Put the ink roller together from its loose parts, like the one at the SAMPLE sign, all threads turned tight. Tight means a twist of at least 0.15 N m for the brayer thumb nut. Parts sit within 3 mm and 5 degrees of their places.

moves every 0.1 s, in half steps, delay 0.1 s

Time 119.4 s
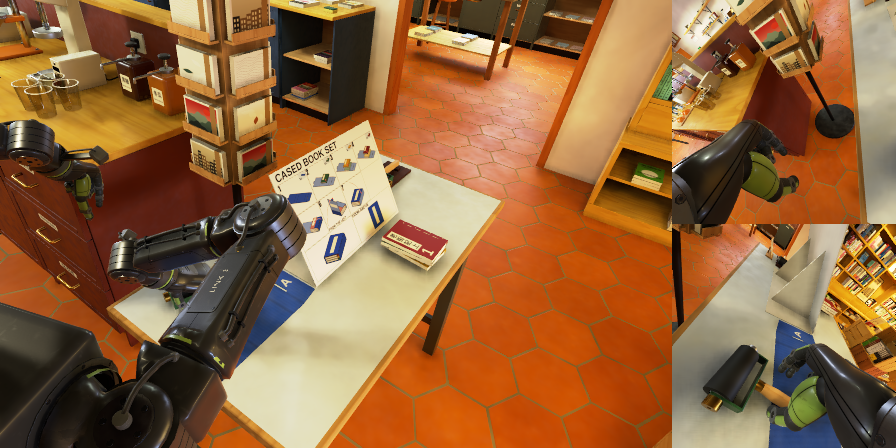C537 R441681414500600507581495559050t515514624i524579626m506580626r490540566l478540559e486601378 L382646441502600492507492401020t515478625i515429626m506456574r490460566l479461560e311586394

R551444477498468500500 L579552449487466496500e592494544
R565434473496462501500 L579552449487466494500e592502540
R572436470496460501500 L581552448487466494500
R576448467496458499500 L577552451489470494500
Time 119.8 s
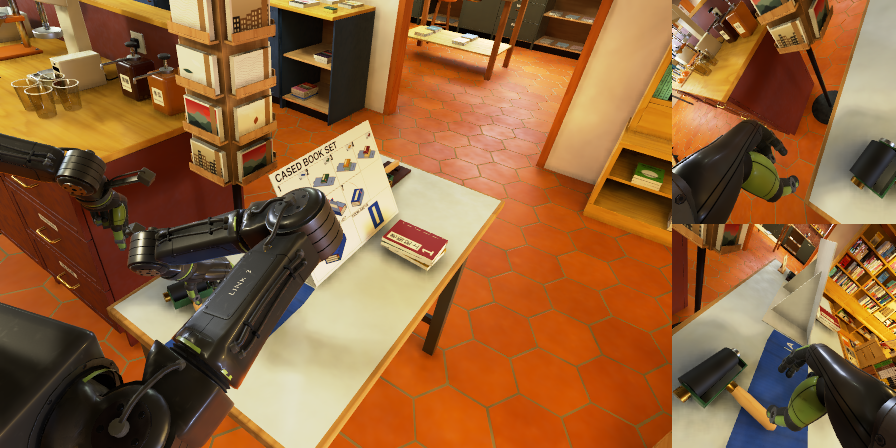C537 R451669410499600505567497574050t515514624i524579626m506580626r490540566l478540559e502592368 L399657430508598483531482407020t515478625i515429626m506456574r490460566l479461560e331584404

R584466466496458499500e602486390 L570556454491476493500
R587480463498460498500e599502376 L555554463495484495500
R591484461498460498500e591518364 L540544471
R591486461496458499500e578530356 L523528482
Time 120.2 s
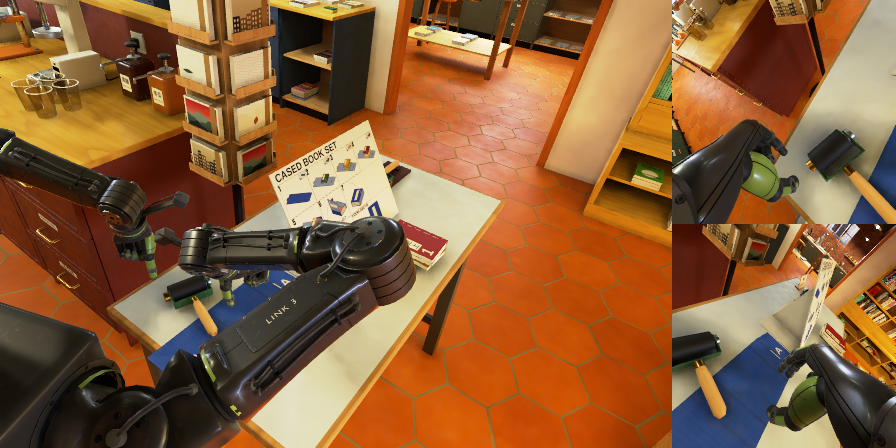C537 R469661403498600503541498591050t515514624i524579626m506580626r490540566l478540559e524588345 L415669421515597479546474415020t515478625i515429626m506456574r490460566l479461560e348590410

R589486463496458499500 L509512492
R582486466498462498500
R565488473499470496500e527550402
R542492483499480496500e513538443
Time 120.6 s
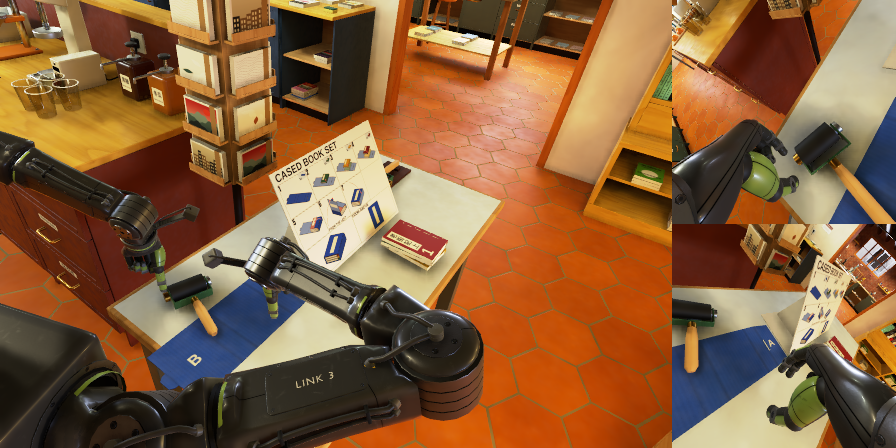C537 R488659395498600500512500599050t515514624i524579626m506580626r490540566l478540559e537597314 L418673419515597479547474415020t515478625i515429626m506456574r490460566l479461560e352592411

R519496491
L496498501
hold
R498498498500500500500
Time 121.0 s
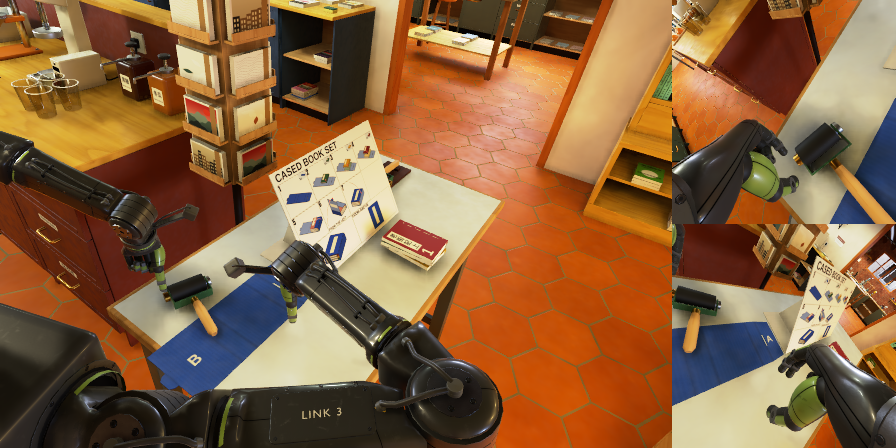C537 R494658393500600500503500600050t515514624i524579626m506580626r490540566l478540559e539602307 L418673419515597479547474415020t515478625i515429626m506456574r490460566l479461560e352592411

R498498498
hold
hold
hold
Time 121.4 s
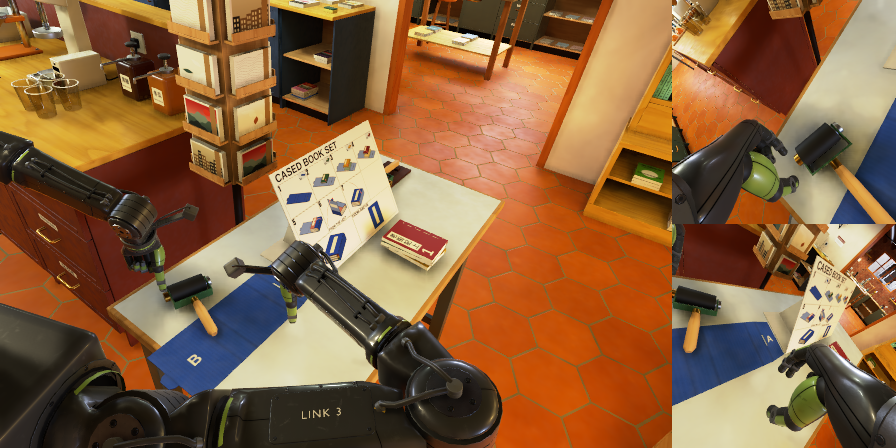C537 R494658393500600500503500600050t515514624i524579626m506580626r490540566l478540559e539602307 L418673419515597479546474415020t515478625i515429626m506456574r490460566l479461560e352592411

R496498501 L494498501
R494498501
hold
hold
hold
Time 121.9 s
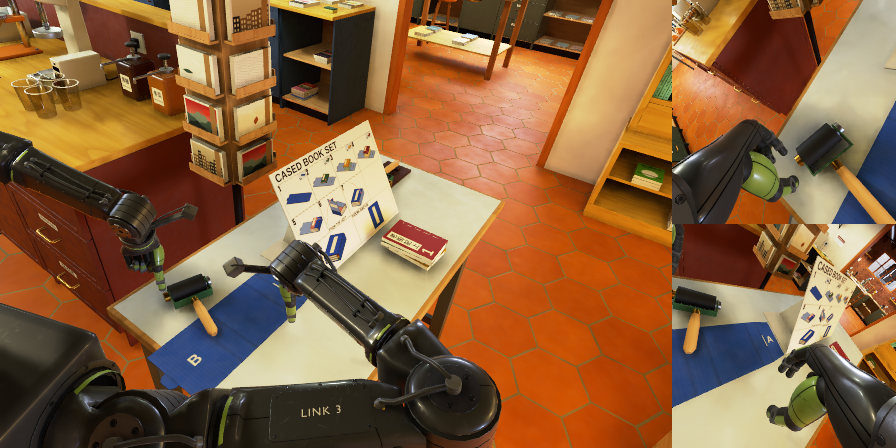C537 R494658393500600500503500600050t515514624i524579626m506580626r490540566l478540559e539602307 L418673419515597479546474415020t515478625i515429626m506456574r490460566l479461560e352592411

L496512501493500497500
L494528503489498494500
L493538505486498490500
L493540505488498490500
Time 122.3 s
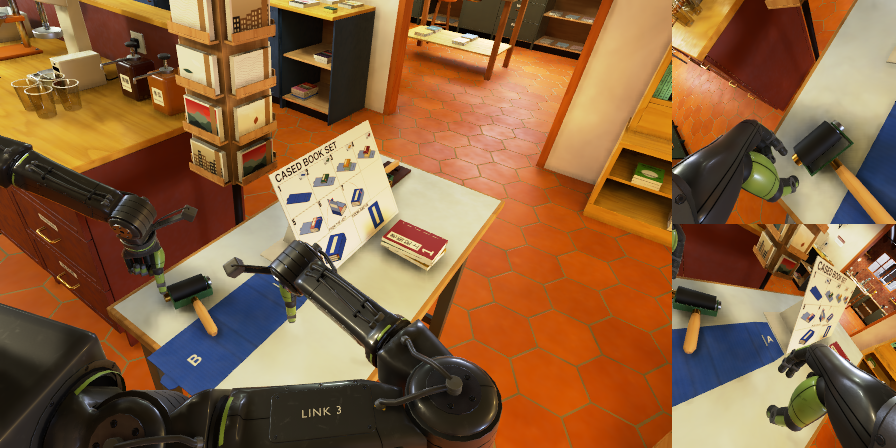C537 R494658393500600500503500600050t515514624i524579626m506580626r490540566l478540559e539602307 L417677419518595474546468417020t515478625i515429626m506456574r490460566l479461560e350594412

R498496498 L494536503493498493500
L496528499498500498500e505516503
L498524498e511510502
L500522498e509512503
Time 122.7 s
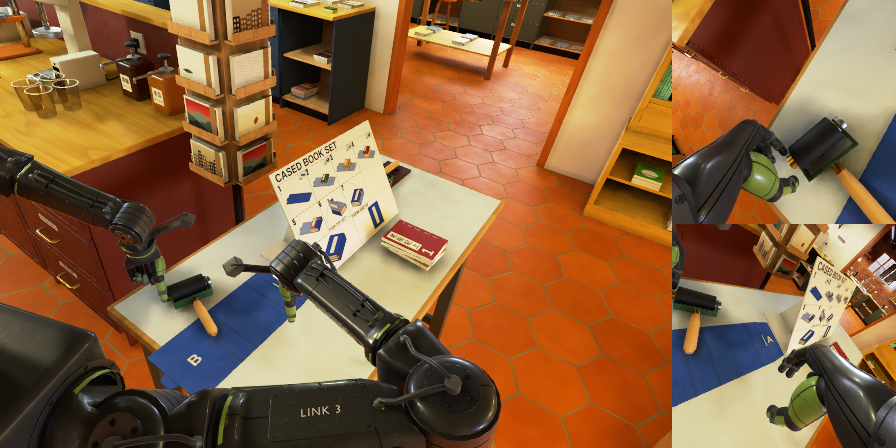C537 R494658393500600500503500600050t515514624i524579626m506580626r490540566l478540559e539602307 L417685420522593469545463419020t515478625i515429626m506456574r490460566l479461560e348600413

L498514498e502508502
L498508500
hold
Lt500499499
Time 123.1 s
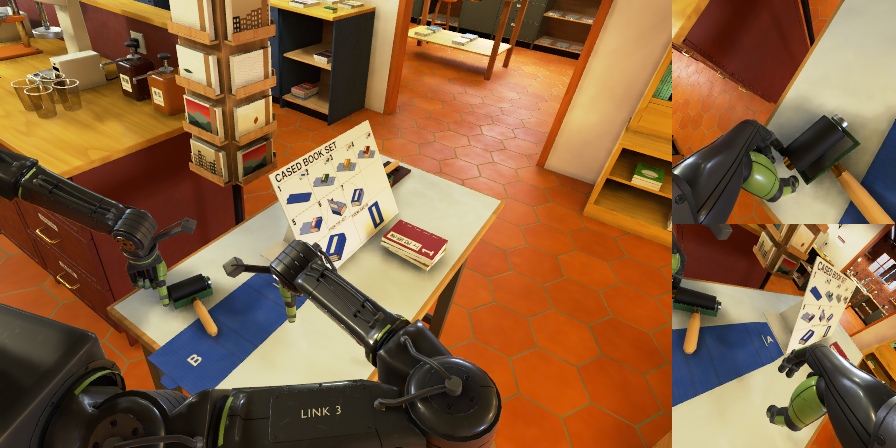C537 R494658393500600500503500600050t515514624i524579626m506580626r490540566l478540559e539602307 L417688420522593470545463419019t515478625i515431625m506456574r490460566l479461560e349602413

Li500498500
hold
L497502496
L497504496i500497500
L497506496i500497501
hold
L499506496i500496501
hold
Li499495501
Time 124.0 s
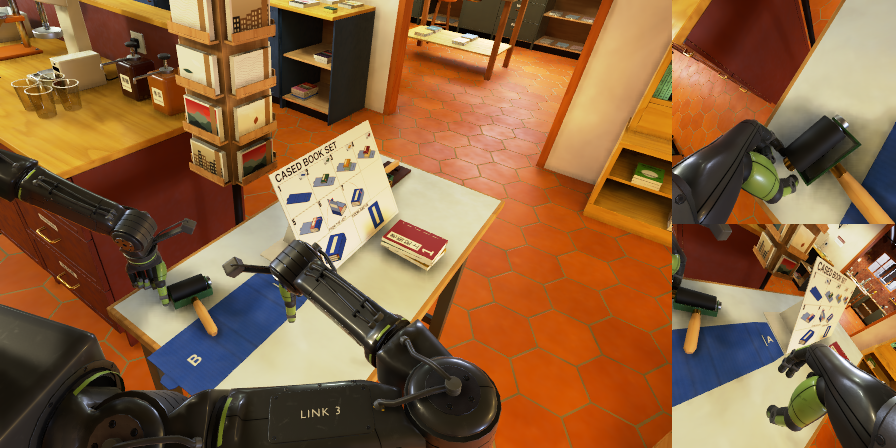C537 R494658393500600500503500600050t515514624i524579626m506580626r490540566l478540559e539602307 L417688420521593470546464419018t515477624i515432625m506456574r490460566l479461560e349602413

L499506496i499494501
L500502498
L502498500i499493502
L504496501i500493502
L505498503i500493501
L505500503
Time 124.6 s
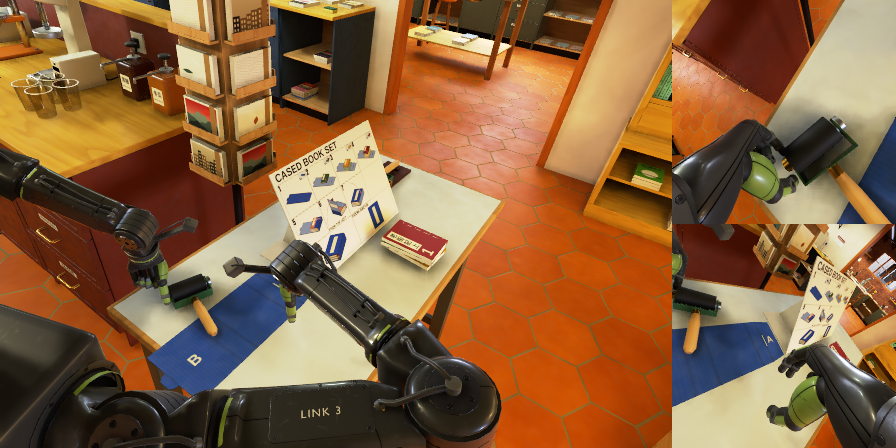C537 R494658393500600500503500600050t515514624i524579626m506580626r490540566l478540559e539602307 L418687421521593470546463419019t515477624i515429626m506456574r490460566l479461560e350602413

L504500501
hold
Li500497500
hold
Lt501501501
Lt501495500i500504500
L498500498500502498500t501498500
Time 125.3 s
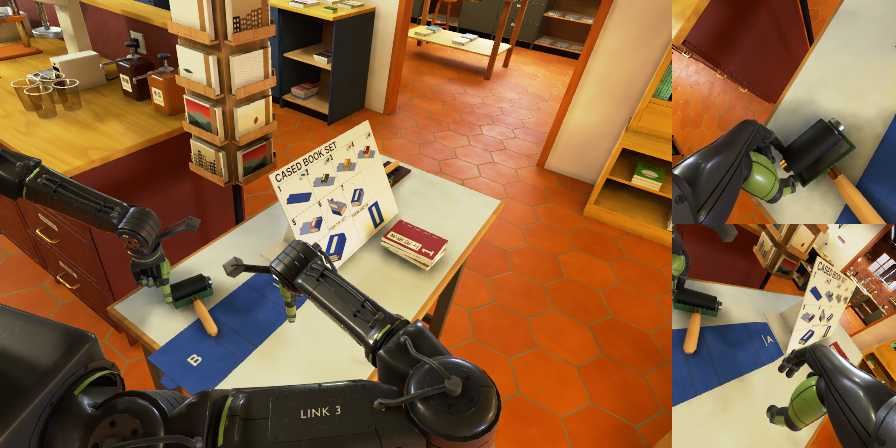C537 R494658393500600500503500600050t515514624i524579626m506580626r490540566l478540559e539602307 L418687421521593470546463419020t515477624i515427625m506456574r490460566l479461560e350602413

Lt501488497i501513497m500500498r500500499l500500499
L498498498500502500500t502478493i503523493m500500497r500500497l500500497
Lt503471489i505528489m500500497
Lt502479492i503521492m500500497r500500497l501500497
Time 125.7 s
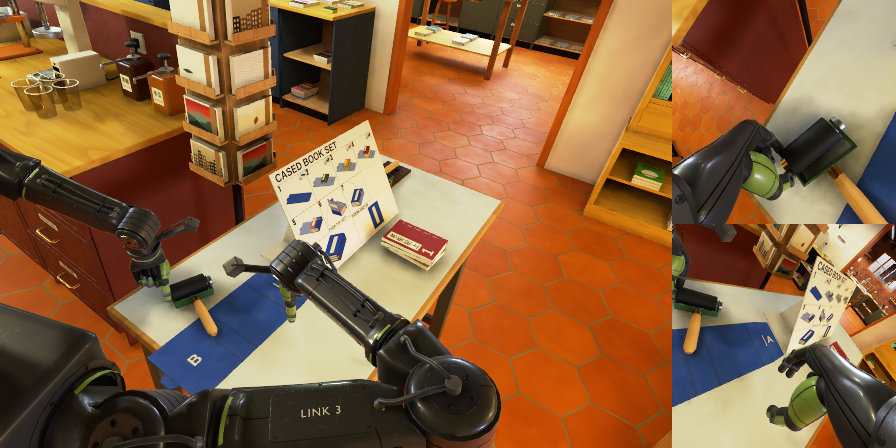C537 R494658393500600500503500600050t515514624i524579626m506580626r490540566l478540559e539602307 L418688421521593469544463419006t516468623i516437624m506456572r490460564l479460558e350602413

Lt501484495i501518494m500500497r500500497
Lt503483494i499519493m500500497l500500498
L498498498502500500500t507479492i503521492m500500497r500500497l500500498
L500498498511500506500t506478491m500500497l500500498
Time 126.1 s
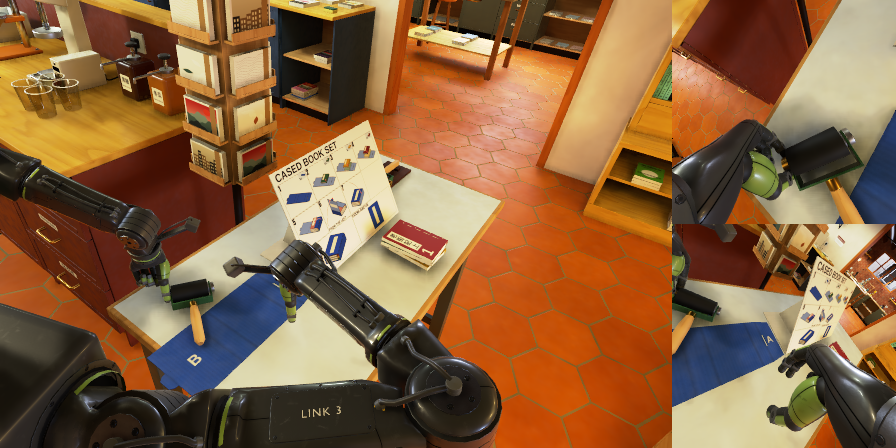C537 R494658393500600500503500600050t515514624i524579626m506580626r490540566l478540559e539602307 L418688421521593470544463418005t513468623i517438624m506456568r491460561l479460555e350602413

L501496496521500515500t506475490i502524490m500500497r500499497l500499498
L503496493528500520500m500500497l500499498
L503498493530500519500t506476491i501526489m500499498
L503498493528500520500t506476491i501528488m500499498r499499499l500499499
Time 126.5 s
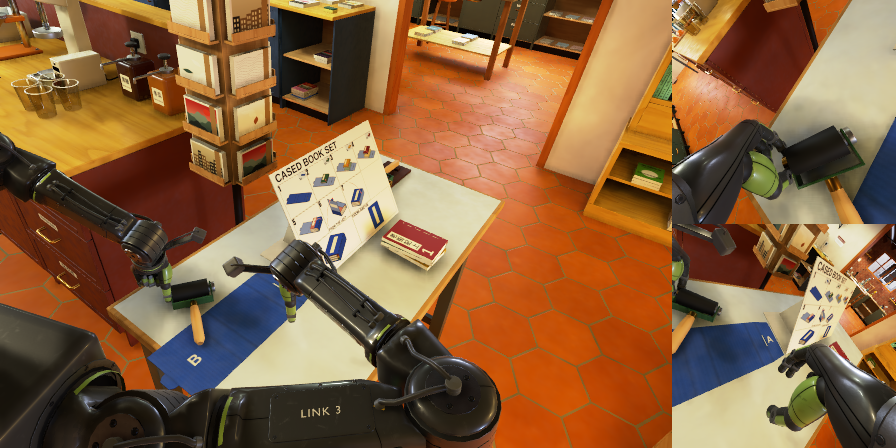C537 R494658393500600500503500600050t515514624i524579626m506580626r490540566l478540559e539602307 L419688421510598485547482414004t514465622i520437625m506456564r491459557l479459552e358600413

L501498494528500520500t506478491i500529487l500499499e550518498
L501500494529500518500t507478491r499499499e546532498
L501502492529500518500i504528487r500499499e548534496
L501502492530500519500e557526491
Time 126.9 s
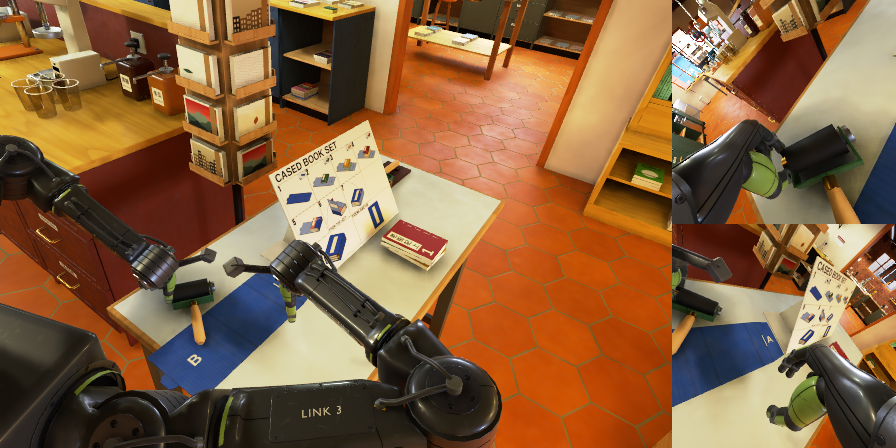C537 R494658393500600500503500600050t515514624i524579626m506580626r490540566l478540559e539602307 L419688421496600505548506412004t514465622i518437625m506455563r490458556l478458551e369603412

L501502494528498520500
L501502494528498520500
L501502494528500520500t508478491r500499500e552526485
L501504496518500513500
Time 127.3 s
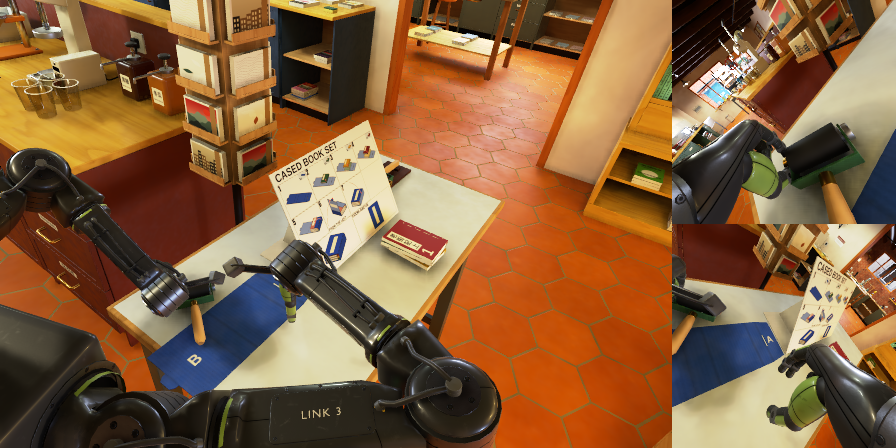C537 R494658393500600500503500600050t515514624i524579626m506580626r490540566l478540559e539602307 L419687421482595526545531416003t514465622i518437625m506455563r490458556l478458551e380607410

hold
hold
Lt506482494i501520492
Lt502494498i500507498e502514500
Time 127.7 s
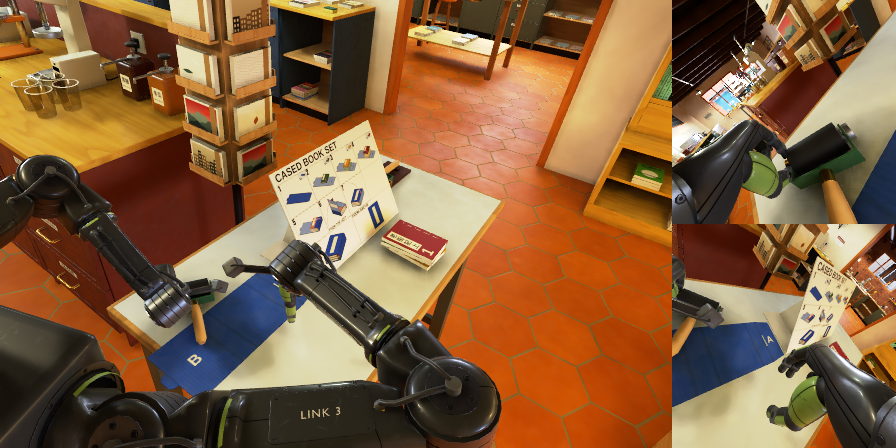C537 R494658393500600500503500600050t515514624i524579626m506580626r490540566l478540559e539602307 L419687420479593531544537418002t515465623i518439624m506455563r490457556l478458551e384609409

L496510499t500501500i500499500
Lt501503500i501497500e496516503
Lt501505500i501496500
Lt501511501i499493500m500501505r500502503l501502502
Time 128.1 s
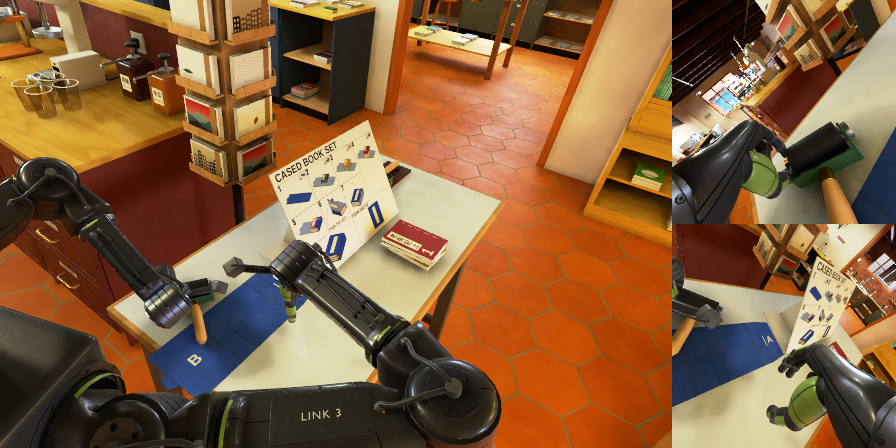C537 R494658393500600500503500600050t515514624i524579626m506580626r490540566l478540559e539602307 L419687420479593531544537418005t514465622i518435625m506455563r490457556l478458551e383610409

Lt501514502i498492501m500502507r500503504l500502505
Lt502513502i497495501m500502507r500502507l500501504
Lt502509501i498500500m500500506l500501503
Lt502509501m500499504r500500504l500500502
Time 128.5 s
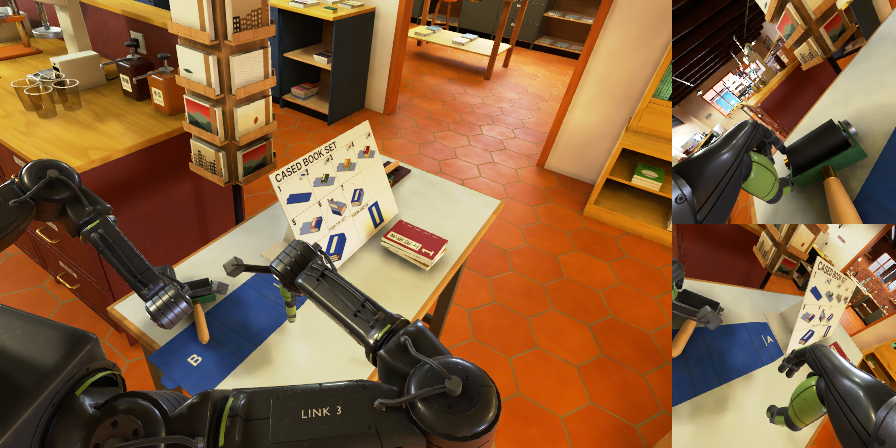C537 R494658393500600500503500600050t515514624i524579626m506580626r490540566l478540559e539602307 L419688421478593531544537418018t515475624i516428626m506458570r490460562l478460555e383611409

L498500498498500498500m500499503
L496500501486500490500r500500502l501500502
L494498503473500482500e438496520
L493496505468500479500t500505501l500500502
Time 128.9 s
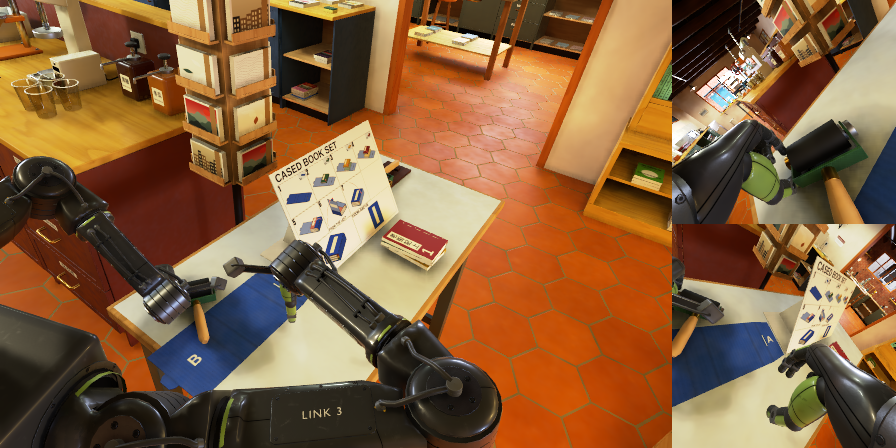C537 R494658393499600500503500600050t515514624i524579626m506580626r490540566l478540559e539602307 L419688420483595524546530416022t516480624i515429625m506457574r490460565l479461558e381611410

L493496507468500477500t500500501
L495498505468500477500t499495500l500500501
L495496505468500477500t499494499
L495498505468500479500
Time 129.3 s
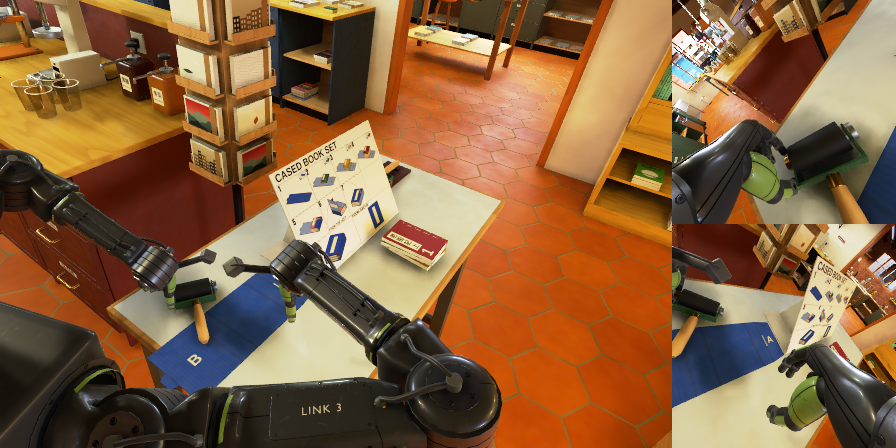C537 R494658393500600500503500600050t515514624i524579626m506580626r490540566l478540559e539601307 L419688421500600501548501412022t516480625i515429625m506457574r490460566l478461559e366610414

L495498507468500479500t500498500
L495498507468500477500
L495498507470500479500
R498498498 L497498505482500487500
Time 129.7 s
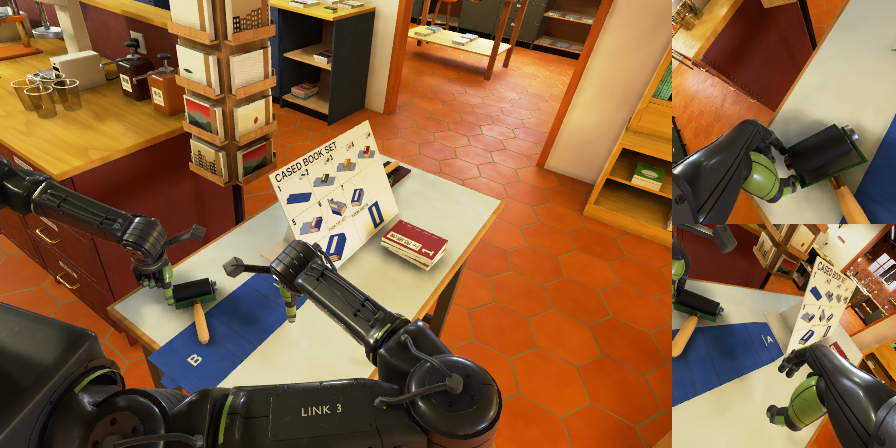C537 R494658393500600500503500600050t515514624i524579626m506580626r490540566l478540559e539601307 L419687422516596477546472416019t515477624i515429625m506457574r490460566l479461559e352612414

hold
hold
hold
hold
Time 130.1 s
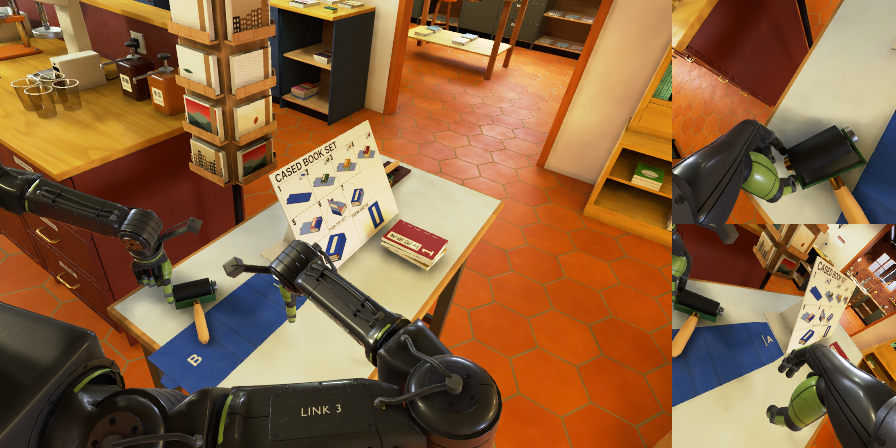C537 R494658393500600500503500600050t515514624i524579626m506580626r490540566l478540559e539601307 L419687422520594472545466417019t515477625i515429625m506457574r490460566l479461559e348613414

hold
L500500498500506500500
L502500500500514500500
L504500501500520500500
L504498501500522500500
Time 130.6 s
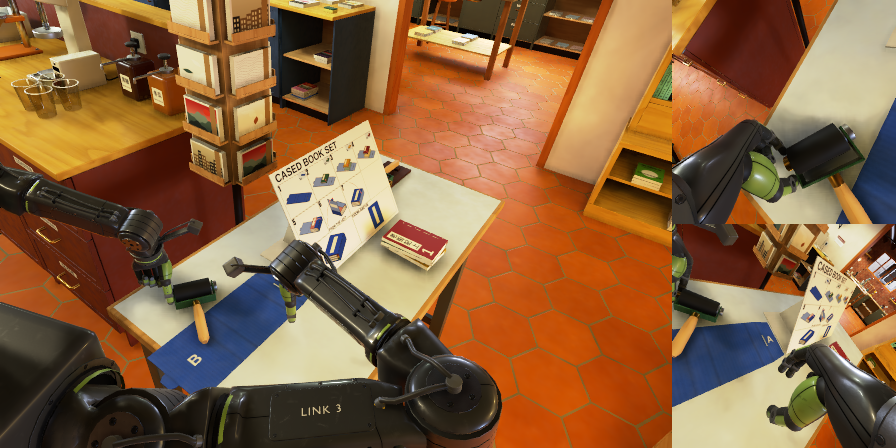C537 R494658393500600500503500600050t515514624i524579626m506580626r490540566l478540559e539601307 L419688422518594471541466415019t515477625i515429625m506457574r490460566l479461559e348613414

L502498502500520500500
L502498502500516500500
L500498500500510500500
hold
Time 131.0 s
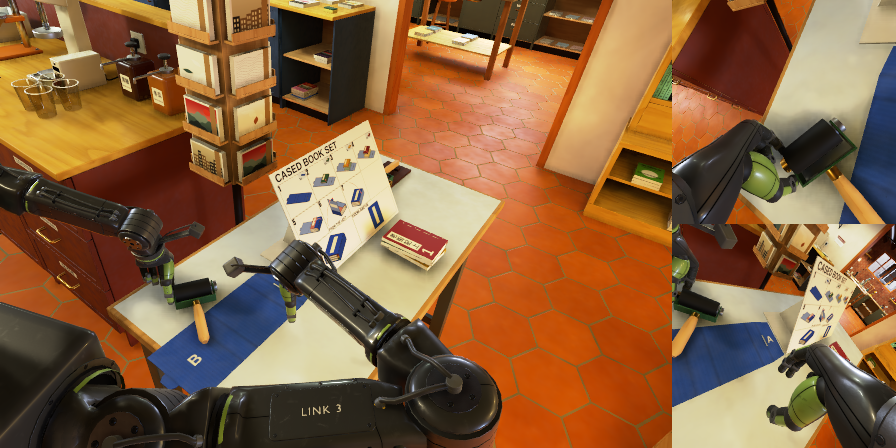C537 R494658393500600500503500600050t515514624i524579626m506580626r490540566l478540559e539601307 L420688422513594468528466410019t515477625i515429625m506457574r490460566l479461559e347613414

hold
Lt500494500i500505500
Lt500497499i500503500
Lt501487497i501511498m500500499r500500499l500500499
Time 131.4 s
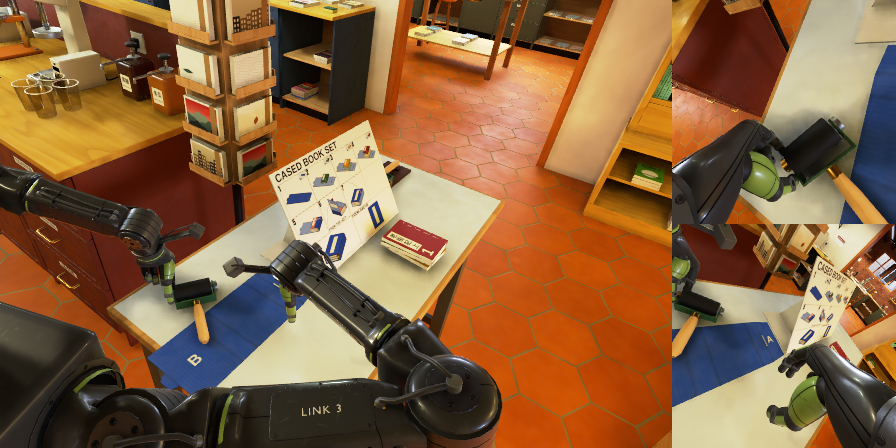C537 R494658393500600500503500600050t515514624i524579626m506580626r490540566l478540559e539601307 L420688422513594468527466410015t515474625i515431625m506457574r490460566l479461559e347613414

Lt502477493i503522493m500500497r500500497l501500497
Lt503472489i504527489m500500497
Lt502483494i503518494m500500497r500500497l501499497
Lt501492498i502509498m500500497r500500497
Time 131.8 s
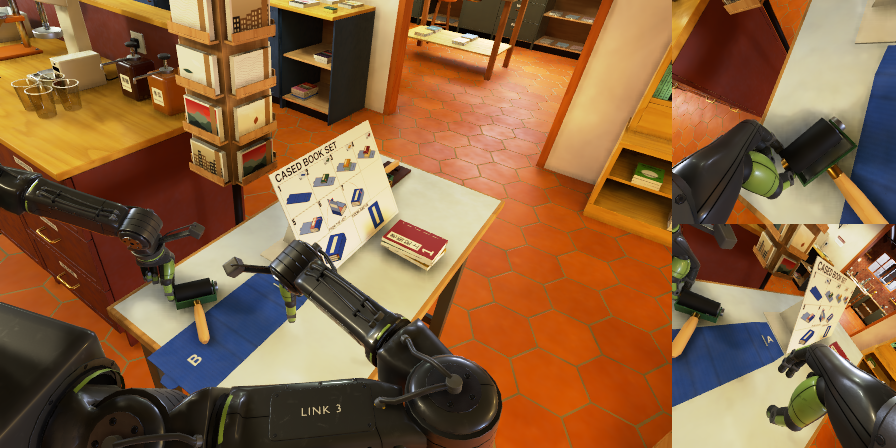C537 R494658393500600500503500600050t515514624i524579626m506580626r490540566l478540559e539601307 L420687422513594468527466410005t516467623i515437624m506457571r490460563l479461557e347613414

Lt500493498i501508498m500500497r500500497l500500498
Lm500500497r500500497l500500498
Lt500489497i501512497m500500497r500500497l500500498
hold
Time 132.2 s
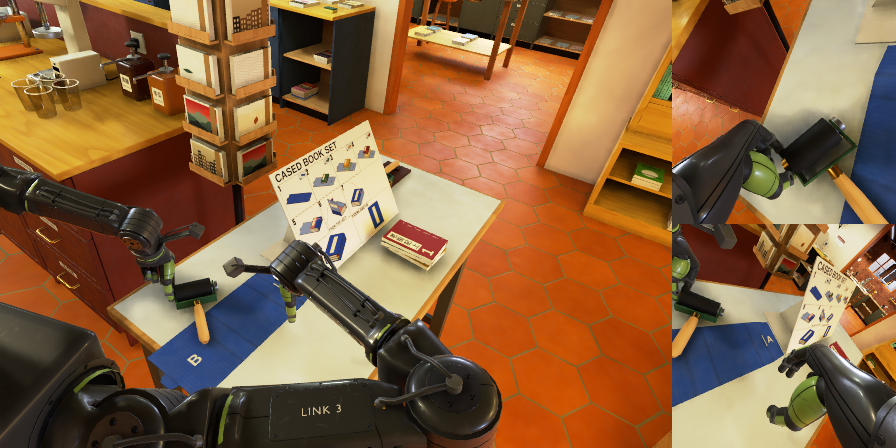C537 R494658393500600500503500600050t515514624i524579626m506580626r490540566l478540559e539601307 L420687422513594468527466410007t515468623i515436624m506456567r491460559l479460554e347613414

Lt501488497m500500497r500499498l500499498
L498500498502500500500t501486496i502513496m500499498
L499500496511500504500t502483495i503516495m500499498
L501500494522500509500t502480493i503519493m500499499r499499499l500499499e527486502
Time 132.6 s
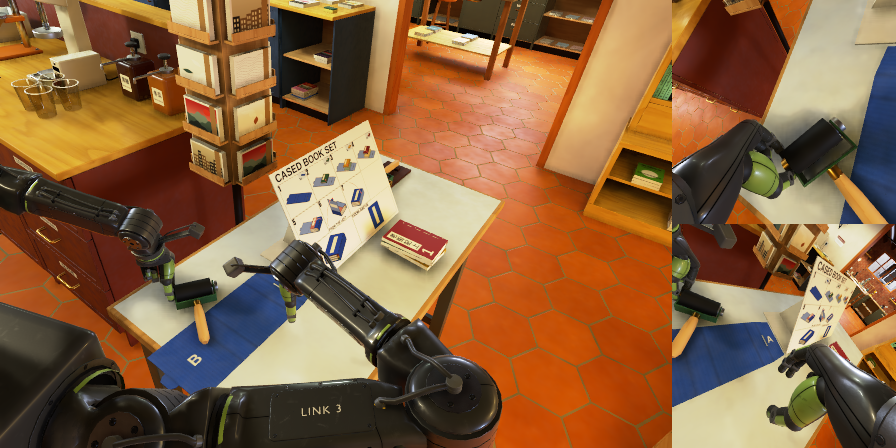C537 R494658393500600500503500600050t515514624i524579626m506580626r490540566l478540559e539601307 L420687422513594469527467409007t515468624i515437625m507456564r491459557l479459552e347613414

L503500493528500510500t502477492i504521492
L503500493528500512500t502475490i504524490r499499499
L503500495528500512500t503473488i505527488r500498499
L501500494528500512500t503474489
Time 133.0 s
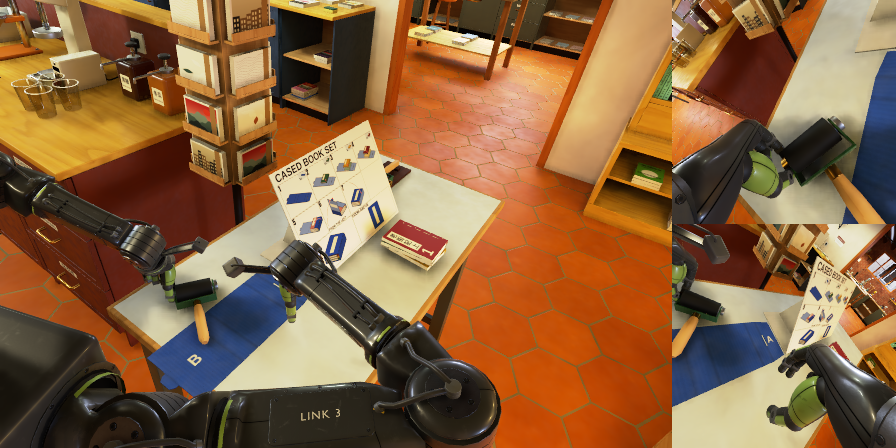C537 R494658393500600500503500600050t515514624i524579626m506580626r490540566l478540559e539602307 L421687422505599488529487405005t515466623i515437625m507455563r490458556l478458551e354610414

L499500494530500511500
L501500494530500511500
L501500494528500512500t502482494i504521492m500500499
L499500494526500512500t501491498i502513496m500499499
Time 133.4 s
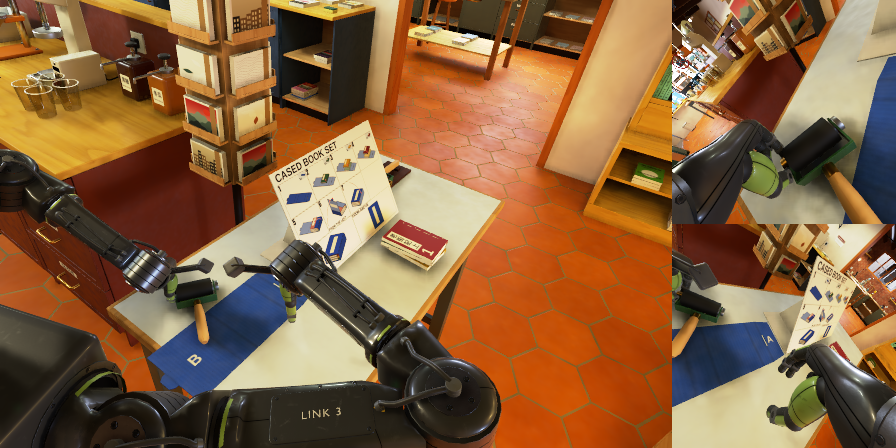C537 R494658393500600500503500600050t515514624i524579626m506580626r490540566l478540559e539602307 L421688422496600509529510405004t515465623i515436625m507455563r490457556l478458551e363610414

L499500494528500512500t501492498
L501500494528500510500
L499500496517500505500i502513496e533502493
hold
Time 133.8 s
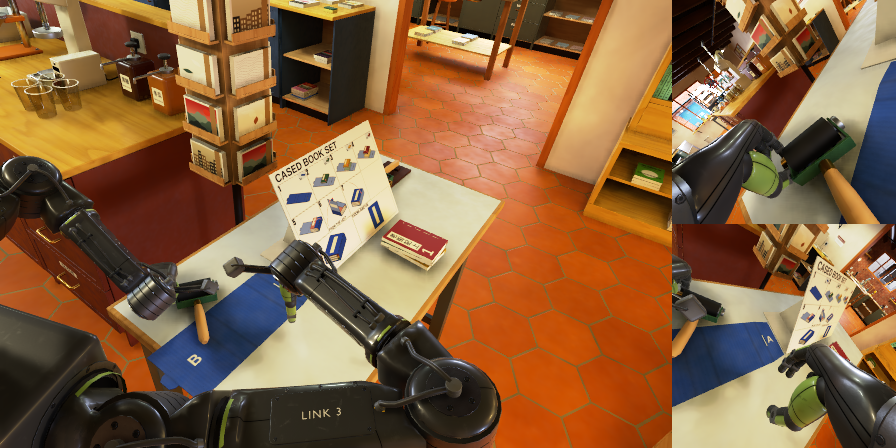C537 R494658393500600500503500600050t515514624i524579626m506580626r490540566l478540559e539602307 L421688421489596527527529408006t515466623i515435625m507454562r490457556l478458551e373612412

hold
hold
Lt501496499i501507498
L498498498t499500500i499500500
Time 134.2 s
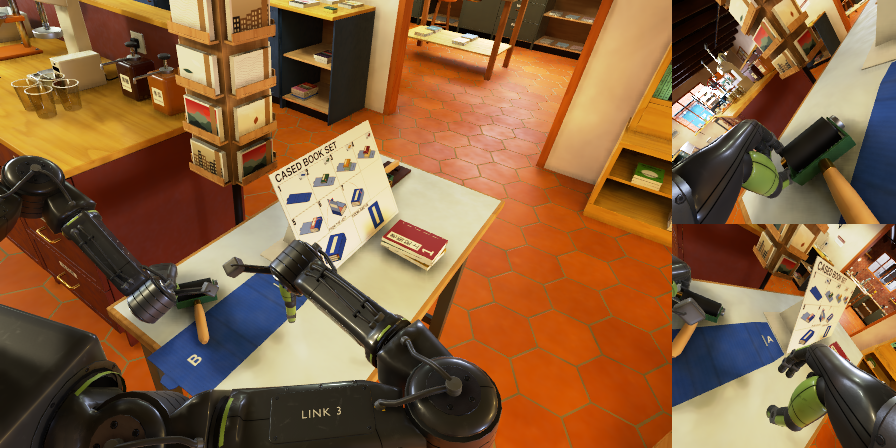C537 R494658393500600500503500600050t515514624i524579626m506580626r490540566l478540559e539602307 L421688422488595528527530409006t515466623i515435625m507454562r490457556l478458551e375612412

Lt500502500i500498500
Lt500504500i500496500
Lt500507501i500495500m500501503r500501502l500501501
Lt500509501i500497500m500502507r500504503l500500503
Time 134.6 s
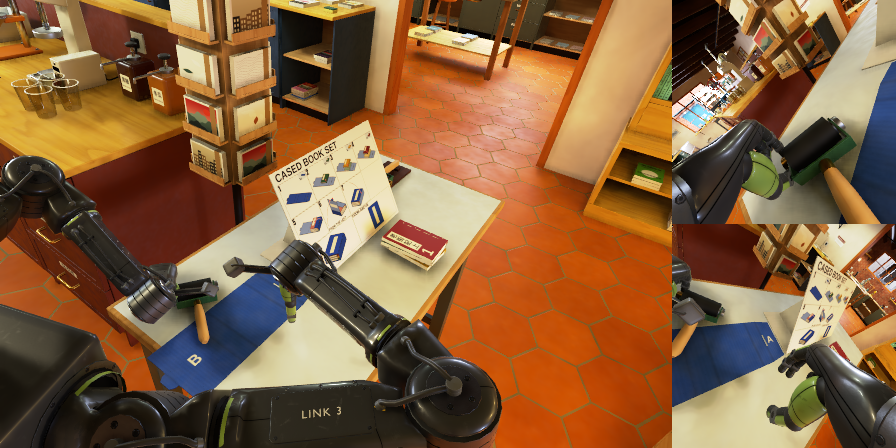C537 R494658393500600500503500600050t515514624i524579626m506580626r490540566l478540559e539602307 L421688422488595528527530409011t515469623i515432626m507454562r490457556l478458551e375612412

Lt500506501m500502507r500501505l500501504
Lm500501507r500501503l501503504
Lm500500505r500499505l501502505
Lm500500502
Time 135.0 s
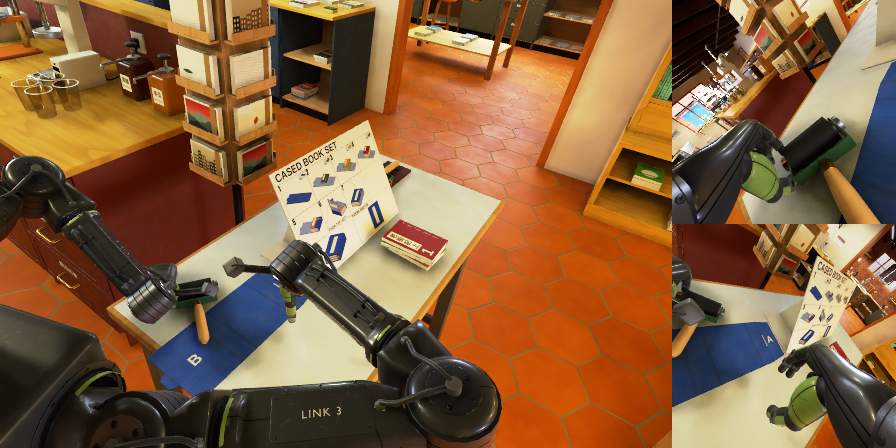C537 R494658393500600500503500600050t515514624i524579626m506580626r490540566l478540559e539602307 L421688422488595528527530409018t514476624i515429626m507457571r490459561l478461556e375612412

L496498501493500497500m500500502r500499503
L494498503481500493500r500500502l500500502
L492496503470500489500t500501500l500500501
L495494505467500485500r500501501
